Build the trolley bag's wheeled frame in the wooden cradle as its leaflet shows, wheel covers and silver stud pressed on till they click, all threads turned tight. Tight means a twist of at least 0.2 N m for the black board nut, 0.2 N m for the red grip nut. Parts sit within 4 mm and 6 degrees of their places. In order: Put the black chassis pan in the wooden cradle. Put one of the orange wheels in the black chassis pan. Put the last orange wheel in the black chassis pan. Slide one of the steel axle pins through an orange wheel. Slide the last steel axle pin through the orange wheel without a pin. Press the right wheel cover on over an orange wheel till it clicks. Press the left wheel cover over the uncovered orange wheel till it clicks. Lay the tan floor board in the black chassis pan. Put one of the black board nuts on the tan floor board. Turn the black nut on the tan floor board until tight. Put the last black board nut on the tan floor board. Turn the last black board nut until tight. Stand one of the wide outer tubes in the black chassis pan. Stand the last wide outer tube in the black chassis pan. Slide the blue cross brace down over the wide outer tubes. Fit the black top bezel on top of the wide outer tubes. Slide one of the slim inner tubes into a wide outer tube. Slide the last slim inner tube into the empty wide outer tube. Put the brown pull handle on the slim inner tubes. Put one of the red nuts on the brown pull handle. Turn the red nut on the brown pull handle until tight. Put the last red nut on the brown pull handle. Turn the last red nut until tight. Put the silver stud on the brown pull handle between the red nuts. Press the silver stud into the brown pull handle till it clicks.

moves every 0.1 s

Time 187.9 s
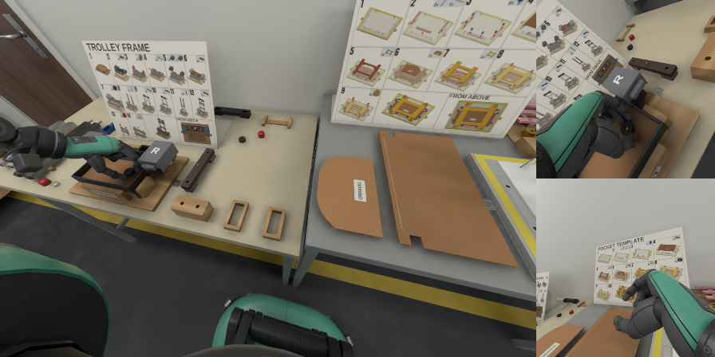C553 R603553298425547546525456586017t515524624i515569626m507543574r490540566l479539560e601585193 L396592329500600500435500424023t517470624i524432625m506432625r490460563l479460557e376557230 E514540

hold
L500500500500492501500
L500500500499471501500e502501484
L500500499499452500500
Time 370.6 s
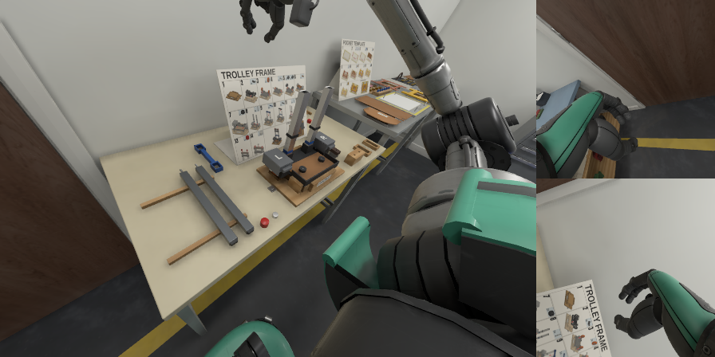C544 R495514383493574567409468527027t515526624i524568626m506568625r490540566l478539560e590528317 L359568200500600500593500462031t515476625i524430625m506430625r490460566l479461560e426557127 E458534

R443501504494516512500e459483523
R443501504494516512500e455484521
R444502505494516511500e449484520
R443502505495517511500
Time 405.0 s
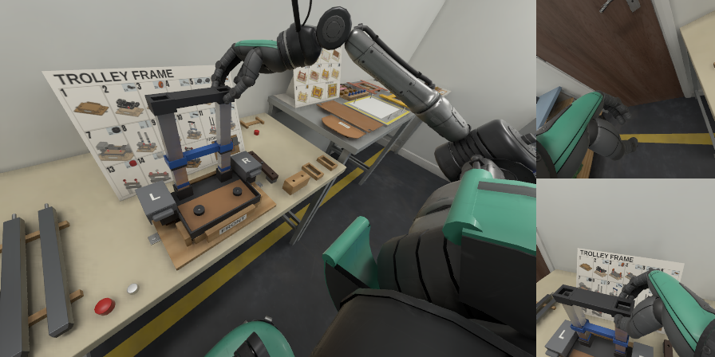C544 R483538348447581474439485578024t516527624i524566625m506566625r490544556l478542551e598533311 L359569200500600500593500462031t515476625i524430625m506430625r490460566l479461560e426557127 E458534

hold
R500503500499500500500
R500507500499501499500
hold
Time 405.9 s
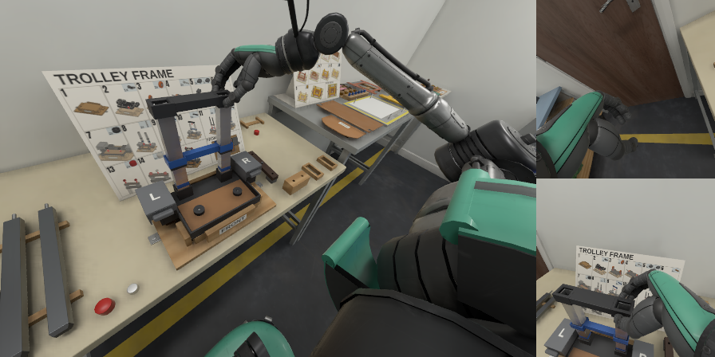C544 R483540348447581474440486578024t516527624i524566625m506566625r490544556l478542551e599533311 L359569200500600500593500462031t515476625i524430625m506430625r490460566l479461560e426557127 E458534

Rt499500500i500499500m500499500
Rt500499500i500501500m500501500
Rt500499500i500502500m500502500
Rt500499500i500502500m500503500
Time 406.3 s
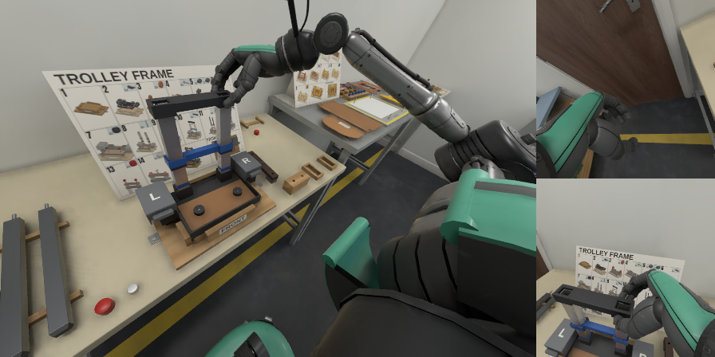C544 R483540348447581474440486578029t516525624i524568625m506568625r490544556l478542551e599533311 L359569200500600500593500462031t515476625i524430625m506430625r490460566l479461560e426557127 E458534

Rt500498500i500503500m500503500
Rt500493500i500507500m500507500r500498503l500499503
Rm500507500r500499503
Rt499495500r500498506l501498505
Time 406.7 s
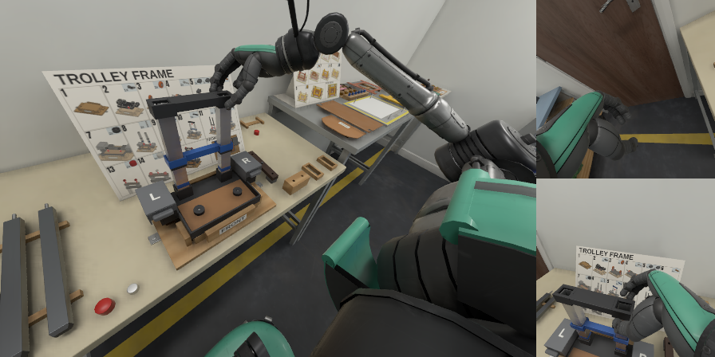C544 R483540348447581474440486578042t516519624i524575625m506575625r490542559l478541554e599533311 L359569200500600500593500462031t515476625i524430625m506430625r490460566l479461560e426557127 E458534

Rr500500504l501499503
Ri500501500r500500503l500500503
Rr500500502l500500502
R501497500
R503492501r500500502l500500501
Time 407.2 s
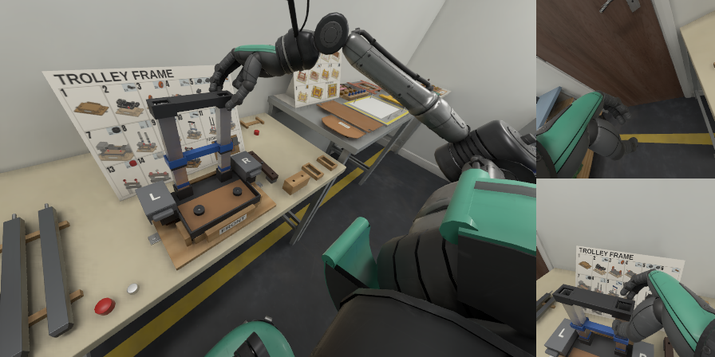C544 R483539348447581474440486578044t515517624i524576625m506576625r490541564l478540558e599533311 L359569200500600500593500462031t515476625i524430625m506430625r490460566l479461560e426557127 E458534

R504488502r500500502l500500501
R504486502r500499501
R504484502r500499501
R505482503
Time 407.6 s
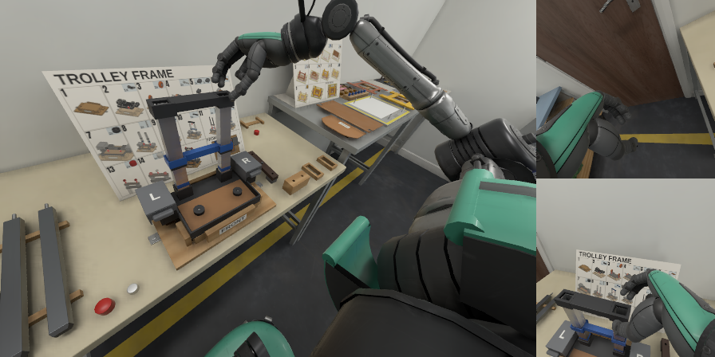C544 R485534348447581474440486578044t515517624i524576625m506576625r490541565l478540559e598533311 L359569200500600500593500462031t515476625i524430625m506430625r490460566l479461560e426557127 E458534

R505485502l501499501
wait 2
R500500500
hold
E502500
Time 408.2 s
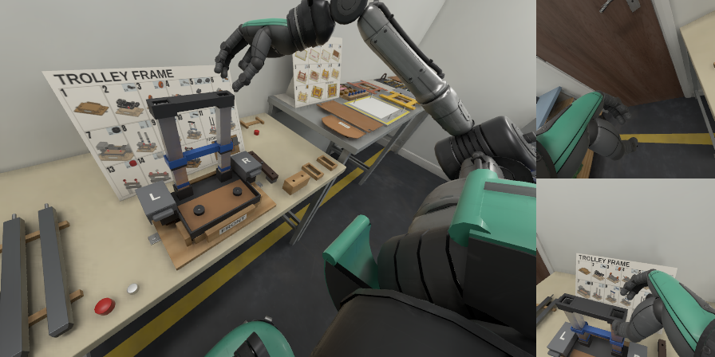C544 R486530349447581474440486578044t515517624i524576625m506576625r490540566l479539559e598532311 L359569200500600500593500462031t515476625i524430625m506430625r490460566l479461560e426557127 E458534

E517500
E546500
E582501
E613501
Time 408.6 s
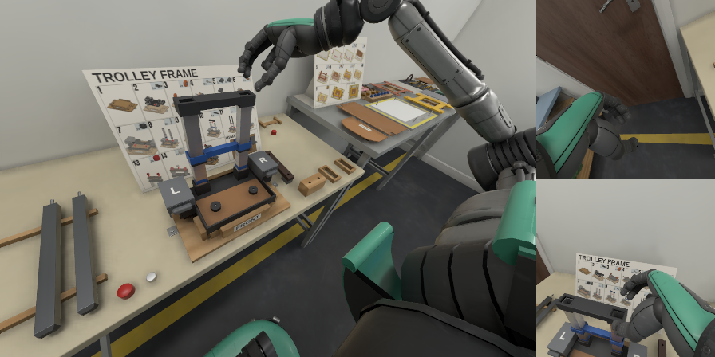C545 R503530350444581481451486586044t515517624i524576625m506576625r490540566l479539559e608532298 L356568219500600500587500450031t515476625i524430625m506430625r491460566l479461560e413556138 E466534

E631501
E632501
E615501
E582501
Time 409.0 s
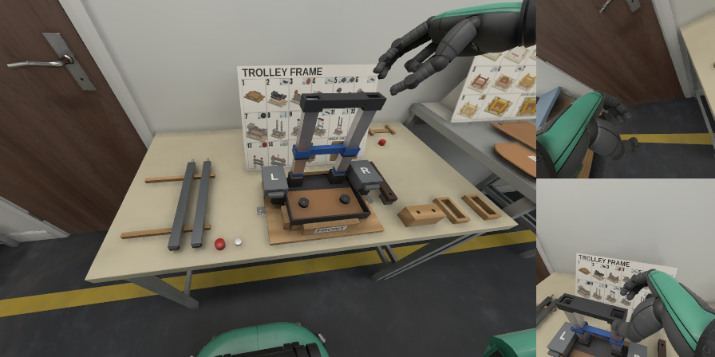C549 R562529333442581511499486599044t515517624i524576625m506576625r490540566l479539559e629531236 L371567291500600500551500414031t515476625i524430625m506430625r490460566l479461560e380555192 E496534

hold
hold
hold
hold
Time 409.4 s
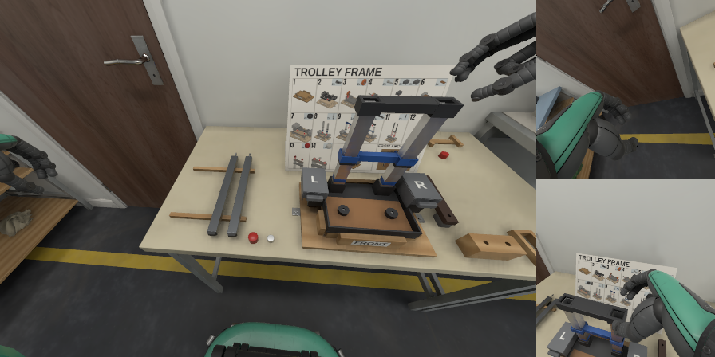C549 R578529322445581520514486598044t515517624i524576625m506576625r490540566l479539559e628531216 L382567310500600500537500407031t515476625i524430625m506430625r490460566l479461560e376555212 E505535

hold
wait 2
Le501505502
Le503513507
Le506522511
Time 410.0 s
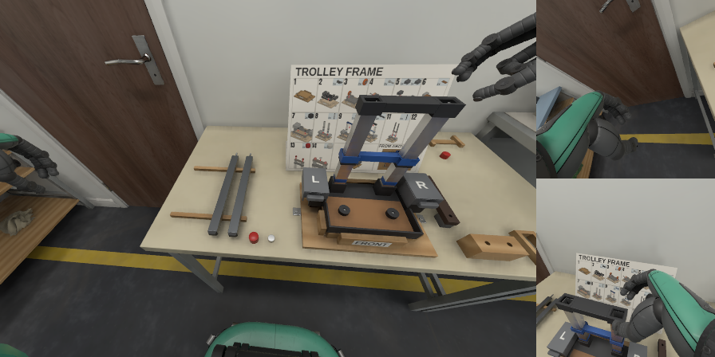C549 R578529322445581520515486598044t515517624i524576625m506576625r490540566l479539559e628531216 L382567310500600500537500407031t515476625i524430625m506430625r490460566l479461560e377557213 E505535

Le507523513
Le508523514
L501500500e509523515
Le511524517
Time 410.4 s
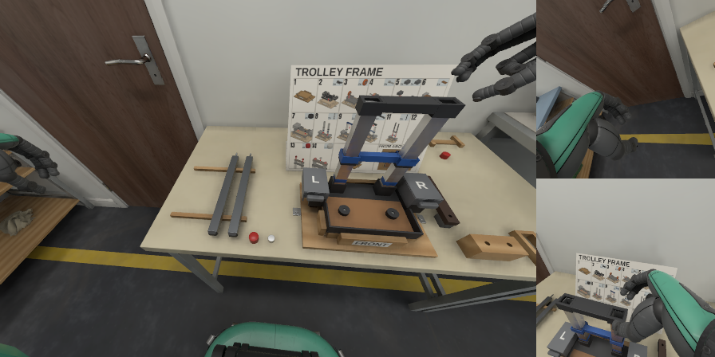C549 R578529322445581520515486598044t515517624i524576625m506576625r490540566l479539559e628531216 L382567310500600500537500407031t515476625i524430625m506430625r491460566l479461560e380567218 E505535

L500499501e512524519
Le513524520
Le515524521
L501499500e515521520
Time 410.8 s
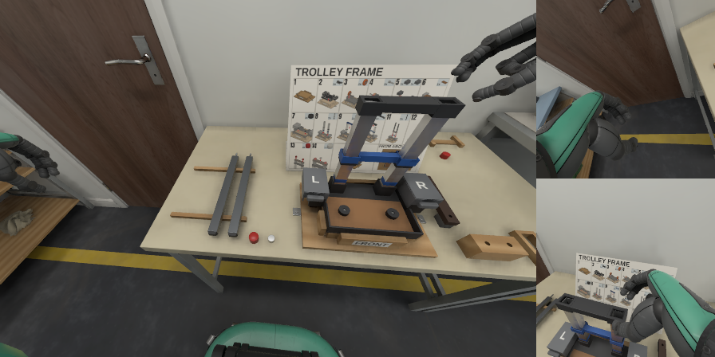C549 R578529322445581520515486598044t515517624i524576625m506576625r490540566l479539559e628531216 L382567310500600500537500407031t515476625i524430625m506430625r490460566l479461560e385577226 E505535

Le510512513
hold
hold
hold
hold
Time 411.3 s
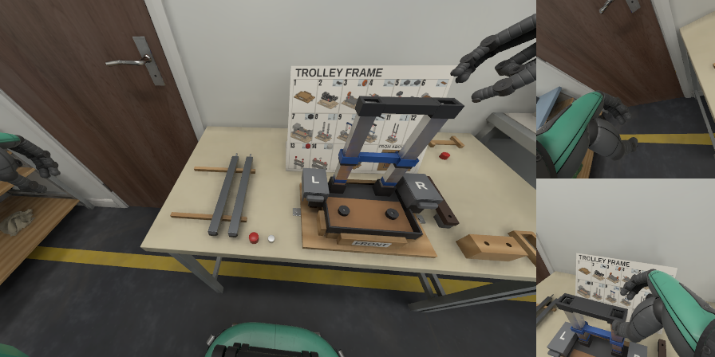C549 R578529322445581520515486598044t515517624i524576625m506576625r490540566l479539559e628531216 L382568310500600500537500407031t515476625i524430625m506430625r490460566l479461560e388580229 E505535

L509502505500506500500e496495497
L519504510500511500500e492491495
L528506515500516500500e492490499
L532507517500519499500
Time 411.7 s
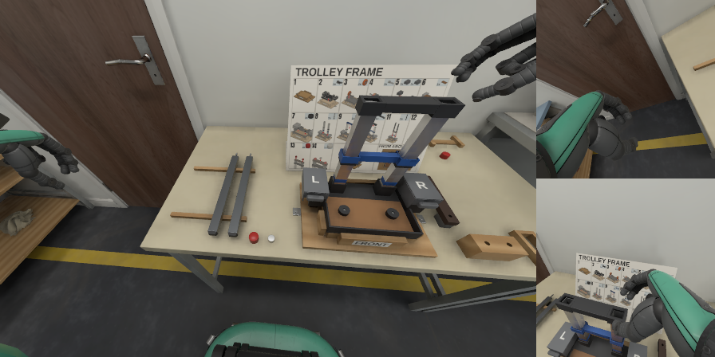C549 R578529322445581520515486598044t515517624i524576625m506576625r490540566l479539559e628531216 L390569315500600499522499402031t515476625i524430625m506430625r490460566l479461560e385577229 E505535

L534507518500521499500
L535507518500521498500
L535507518500520499500
L535507518500520499500
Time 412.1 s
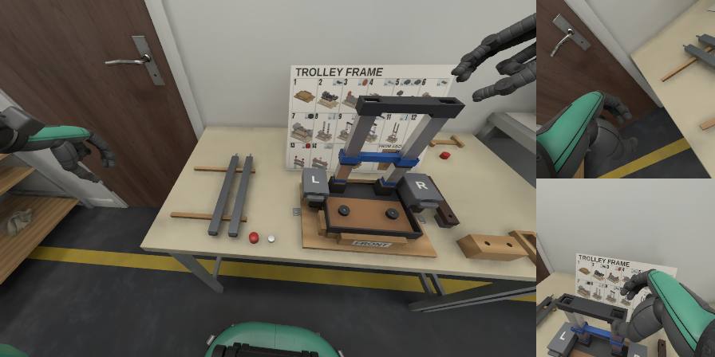C549 R578529322445581520515486598044t515517624i524576625m506576625r490540566l479539559e628531216 L404572322500600498493498400031t515476625i524430625m506430625r491460566l479461560e384574233 E505535

L535507519500521499500
L535506519500521498500
L535507519500521498500
L535507519501521499500
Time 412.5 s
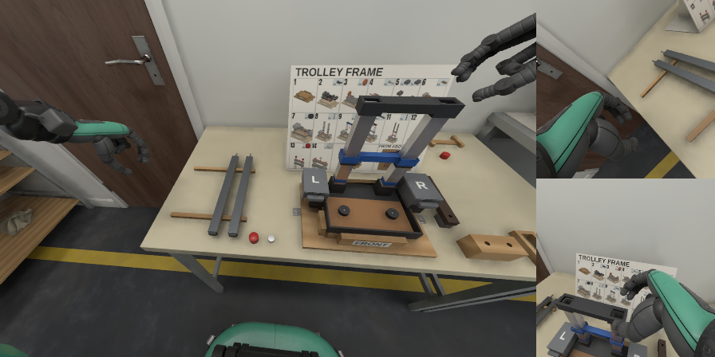C549 R578529322445581520515486598044t515517624i524576625m506576625r490540566l479539559e628531216 L418575330501600497465497406031t515476625i524430625m506430625r490460566l479461560e382569240 E505535

L535507519501521499500
L536506519501520498500
L536506519500520498500
L536506519500521499500
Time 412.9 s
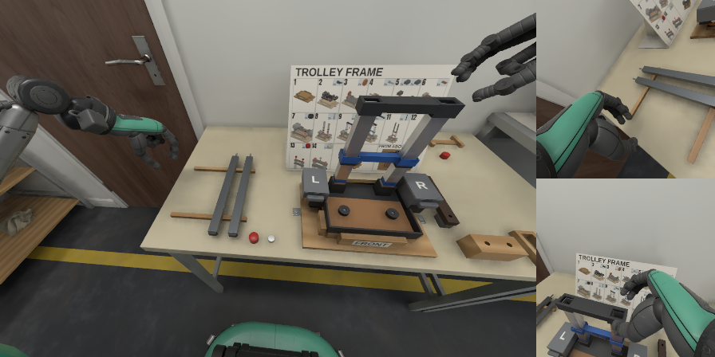C549 R578529322445581520515486598044t515517624i524576625m506576625r490540566l479539559e628531216 L432578337501600496440497420031t515476625i524430625m506430625r491460566l479461560e384567251 E505535

L535506519501521499500
L536506519501521499500
L536507519500521499500
L536506519500520499500
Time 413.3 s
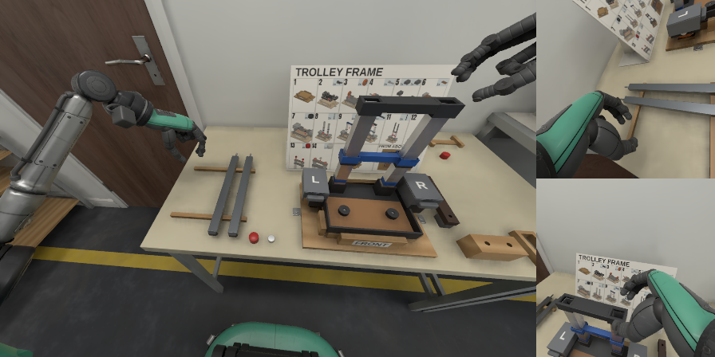C549 R578529322445581520515486598044t515517624i524576625m506576625r490540566l479539559e628531216 L446581345501600495420498440031t515476625i524430625m506430625r490460566l479461560e394570265 E505535

L535506518500520499500
L535506518501520499500
L534507518501520499500
L534507519500520499500
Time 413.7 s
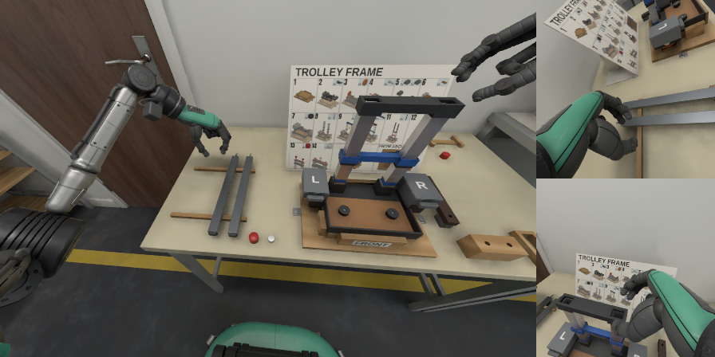C549 R578529322445581520515486598044t515517624i524576625m506576625r490540566l479539559e628531216 L460584352501600495406499465031t515476625i524430625m506430625r491460566l479461560e406569278 E505535

L534507519500520499500
L535506519500520499500
L534506518501520500500
L532506518501519500500
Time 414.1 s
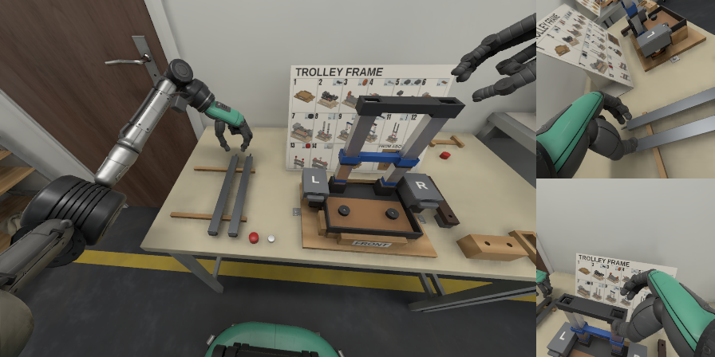C549 R578529322445581520515486598044t515517624i524576625m506576625r490540566l479539559e628531216 L474587360500600494400500493031t515476625i524430625m506430625r491460566l479461560e422564289 E505535

L527505514500516500500
L520503511500512500500
L511502506
hold
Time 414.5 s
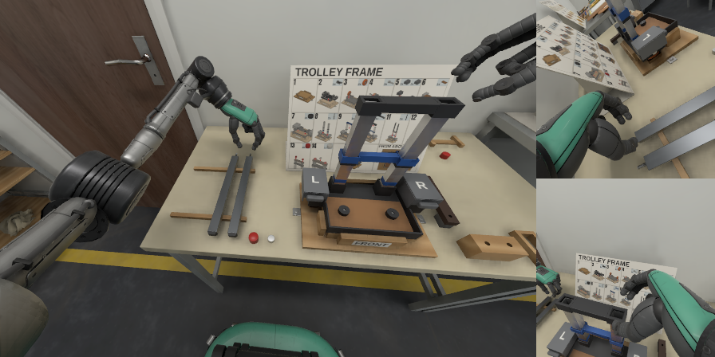C549 R578529322445581520515486598044t515517624i524576625m506576625r490540566l479539559e628531216 L481589364499600493400500507031t515476625i524430625m506430625r491460566l479461560e434557295 E505535

hold
hold
hold
L500509498500500499500
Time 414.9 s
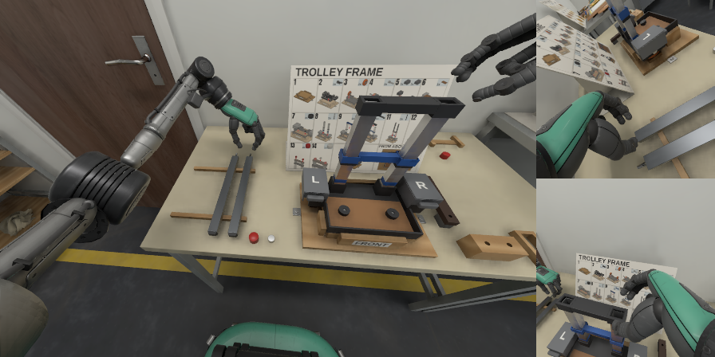C549 R578529322445581520515486598044t515517624i524576625m506576625r490540566l479539559e628531216 L481589364499600494400500507031t515476625i524430625m506430625r490460566l479461560e434557295 E505535

L501519497
L501525496
L501523497500501500500
L500519498
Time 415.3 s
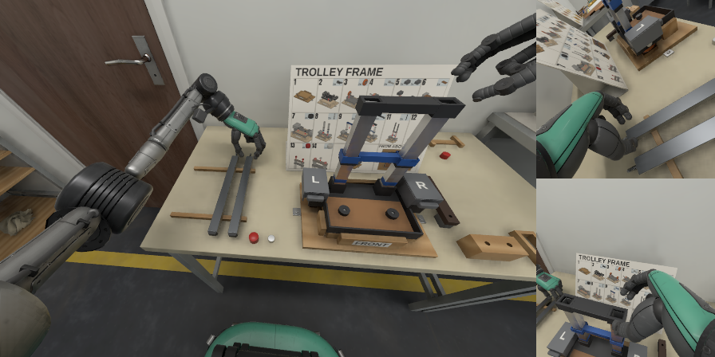C549 R578529322445581520515486598044t515517624i524576625m506576625r490540566l479539559e628531216 L481598362500600493400501508031t515476625i524430625m506430625r491460566l479461560e433562293 E505535

L501515498
L500513499
L500512499
L500507499
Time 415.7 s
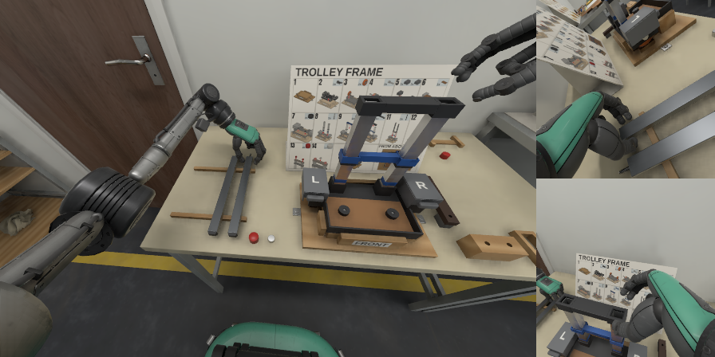C549 R578529322445581520515486598044t515517624i524576625m506576625r490540566l479539559e628531216 L481604362500600493400500508031t515476625i524430625m506430625r490460566l479461560e434564292 E505535

L500503499
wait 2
Lt500497500i500502500m500502500
Lt500494500i500504500m500504500
Li500504500
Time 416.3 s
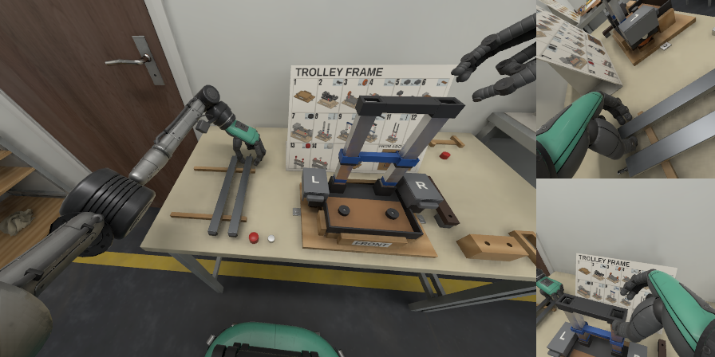C549 R578529322445581520515486598044t515517624i524576625m506576625r490540566l479539559e628531216 L481604362500600494400500508026t515474625i524432625m506432625r491460566l479461560e434564292 E505535

Lt500495500i500504500m500504500
Lt500496500i500504500m500504500
Lt500501500i500502500m500504500
Lt501486496i499506499m500505498r500500498l500499498
Lt503472489i498511496m500510495r500500497l501500497
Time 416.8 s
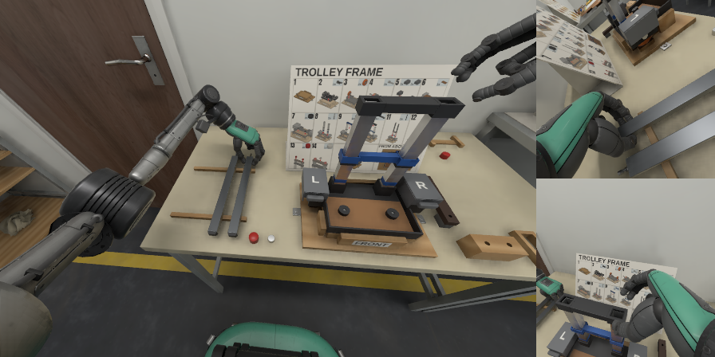C549 R578529322445581520515486598044t515517624i524576625m506576625r490540566l479539559e628531216 L481604362500600494400500508019t515471625i524436625m506436625r491460566l479461560e434564292 E505535

Lt503467486i498514495m500513494l501500497
Lt503471488m499513494r500500497l501499497
L500498500501500500500i498515495m499514494r499500497l501500497
L500490499503500500500t503473489l500500498
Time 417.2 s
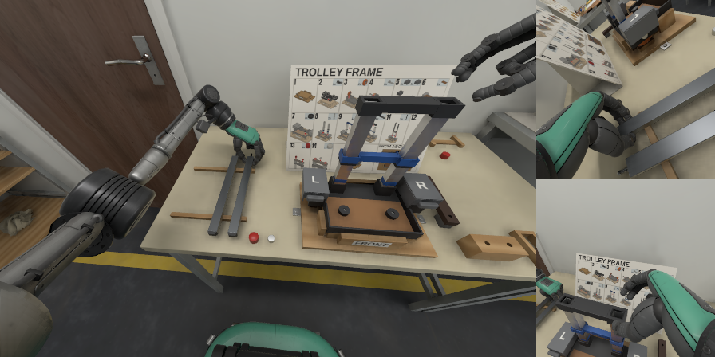C549 R578529322445581520515486598044t515517624i524576625m506576625r490540566l479539559e628531216 L481604362500600494400500508017t515468624i524436625m506436625r490460562l479460556e433564292 E505535

L500481498505500499500t503474490i498514496m499513495r500500497l500500498
L500475496507500499500t502475491i498513496m499512495l500500498
L500472495508500499500t502476491i498512496r500499497l500499498
L499466492511500499500t502478492m500511496l500499498
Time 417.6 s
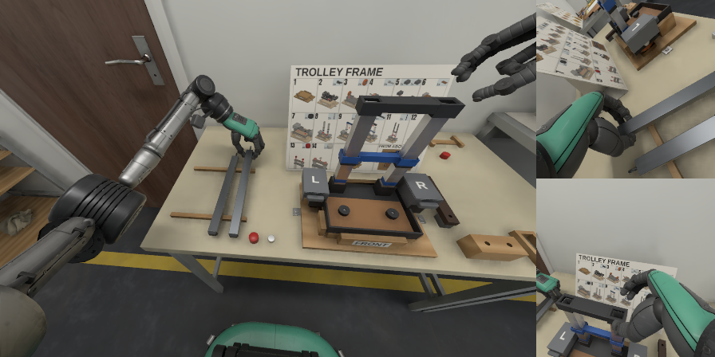C549 R578529322445581520515486598044t515517624i524576625m506576625r490540566l479539559e628531216 L481595361501600503400500508017t515468624i523436625m506436625r490460559l479460553e429566290 E505535

L499459489513500499500t502479492i499511496r500499498
L499455486515500499500m500510496l500499499e475501491
L499455486515500498500t502479493r500499499
L499455486515500498500l500499499
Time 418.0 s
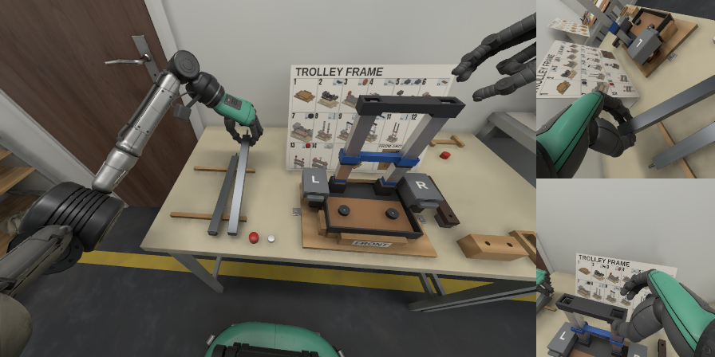C549 R578529322444581520515486598044t515517624i524576625m506576625r490540566l479539559e628531216 L481578357502597524400500507017t515468624i524436625m506436625r490459557l478459551e419566287 E505535

L499456487514500498500t502478492m499511496r499499499
L499462489512500499500i498511496r499499499
L499471492510500499500
L499483496t503476491
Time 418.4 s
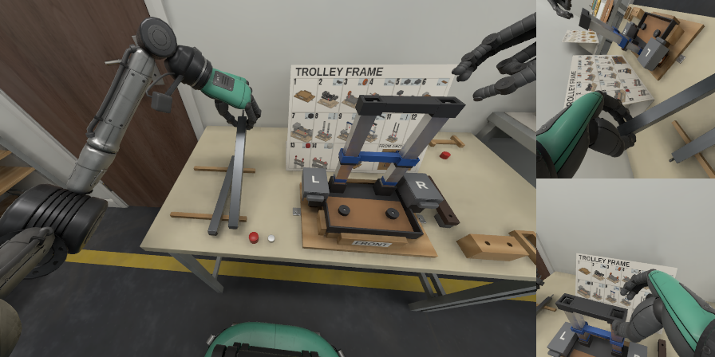C549 R578529322444581520515486598044t515517624i524576625m506576625r490540566l479539559e628531216 L481562354503591541400500507017t515469624i523436625m506436625r490458556l478458551e414565285 E505535

Li499512496r500499500
hold
hold
hold
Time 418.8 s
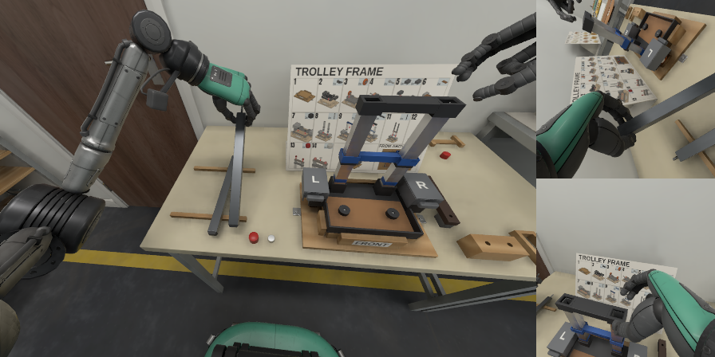C549 R578529322445581520515486598044t515517624i524576625m506576625r490540566l479539559e628531216 L480561353504591542400501507017t516469624i524436625m506436625r490457556l478458551e414565285 E505535

L506485496503500500500
L511470492506500500500
L517456489508500500500
L519451488509500500500
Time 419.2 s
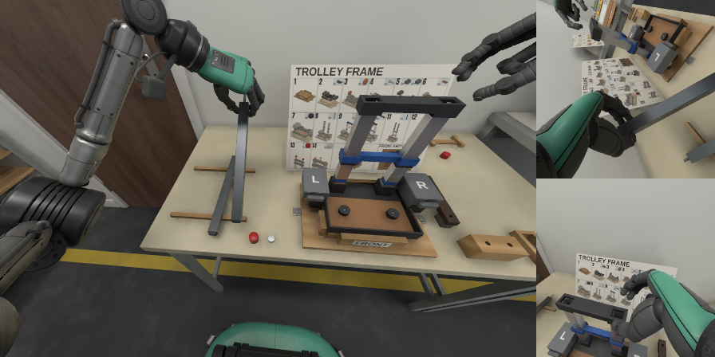C549 R578529322445581520515486598044t515517624i524576625m506576625r490540566l479539559e628531216 L484551351504587548400500507017t516469624i524436625m506436625r490457556l478458551e416561288 E505535

L520447488510501500500
L520447487510501500500
L520447488510500500500
L520447488510500500500
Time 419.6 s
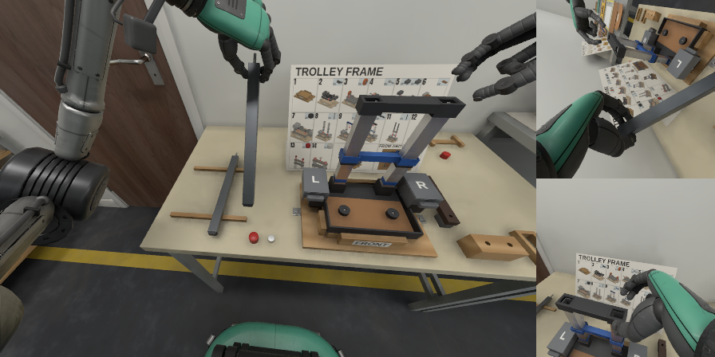C549 R578529322445581520515486598044t515517624i524576625m506576625r490540566l479539559e628531216 L492530347504580560400499508017t516469624i524436625m506436625r490457556l478458551e421551293 E505535

L521446488511500499500
L521447487511500499500
L520447487510500500500
L520447488510501500500
